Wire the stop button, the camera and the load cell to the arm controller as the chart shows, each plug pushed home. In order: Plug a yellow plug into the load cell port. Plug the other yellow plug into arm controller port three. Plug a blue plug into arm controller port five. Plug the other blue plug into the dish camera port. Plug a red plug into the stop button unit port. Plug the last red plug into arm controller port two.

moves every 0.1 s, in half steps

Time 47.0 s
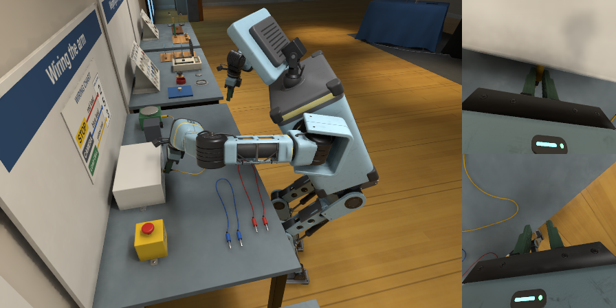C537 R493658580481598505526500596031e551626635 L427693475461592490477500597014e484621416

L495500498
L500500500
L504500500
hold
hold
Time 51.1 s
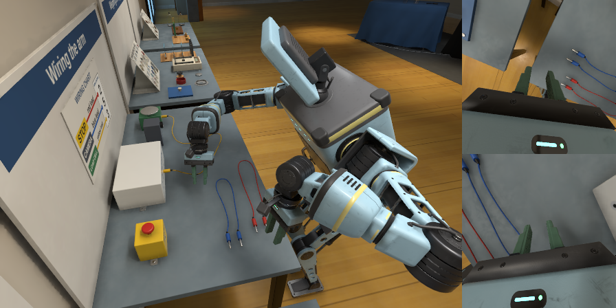C537 R469686441499591458400500502031e490644545 L532658361483598490453500588031e598615323

R499500503 B476532573
B478530568
B481527560
B484522550
B488517538
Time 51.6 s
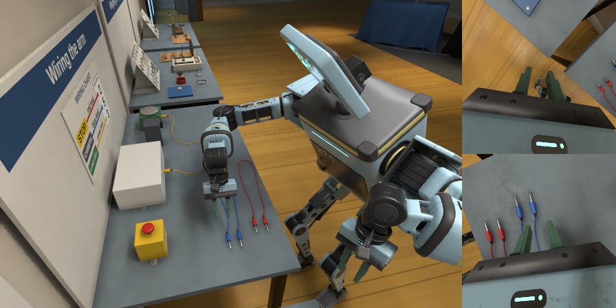C537 R494686401508591459402500480031e492644504 L573658337485598487434500576031e649615315

B492512526
B497505512
hold
hold
hold
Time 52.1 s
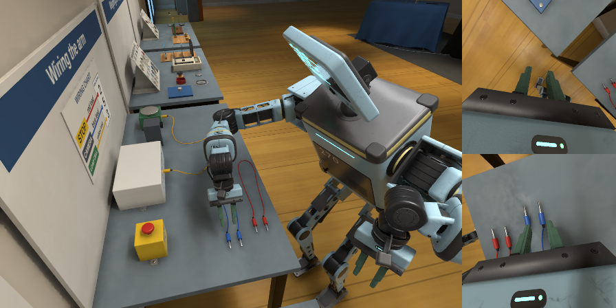C537 R497687397510591459403500477031e493644497 L578658335486598486432500573031e658615314

hold
R501510493
R497526486
R497538481
R501544479500502500500
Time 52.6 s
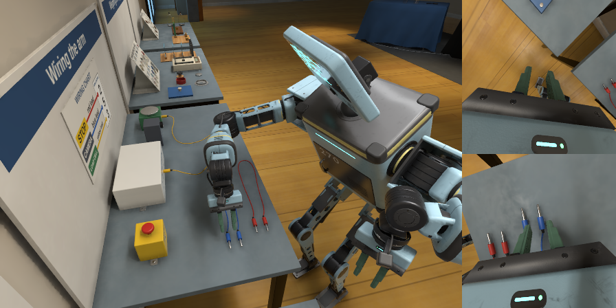C537 R497692393510591459403500477031e493647494 L579658335486598486432500573031e658615314

R502544486
R499538494
R499528498
R500518500
R500510500
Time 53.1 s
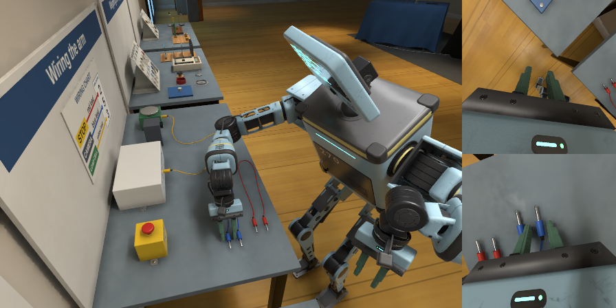C537 R497700392510591459403500478031e495651493 L579658335486598486432500573031e658615314

hold
hold
R500500500500500500469
hold
hold
hold
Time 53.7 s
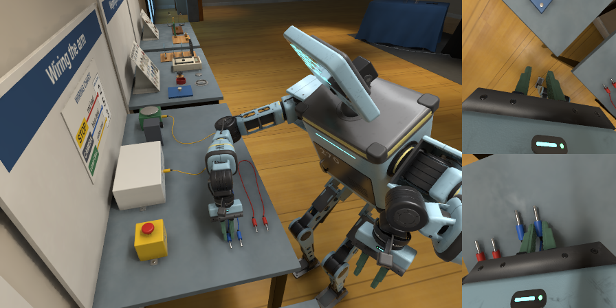C537 R497700392510591459403500478014e495651493 L579658335486598486432500573031e658615314

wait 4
R498500501
hold
hold
hold
R500486500
R498470505500504500500
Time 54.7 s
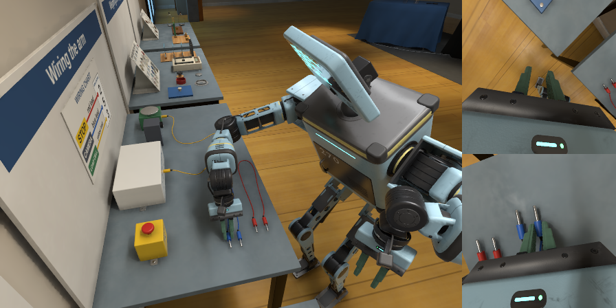C537 R497699392510591459403500478014e495651493 L579658335486598486432500573031e658615314

R490444520501512502500
R483426537501520502500e486458536
R470424561500530500500e487456560
R463440583502536499500e492466580
R456458597502540499500e499476589
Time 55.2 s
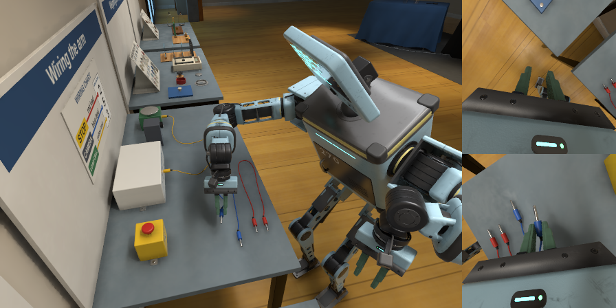C537 R491683405500591459400500499014e492642506 L579658335486598486432500573031e658615314

R456470602502542499500e506480590
R454482605502542499500e514482596
R454490605503542501500
R454496605503540501500
R453498608502540499500
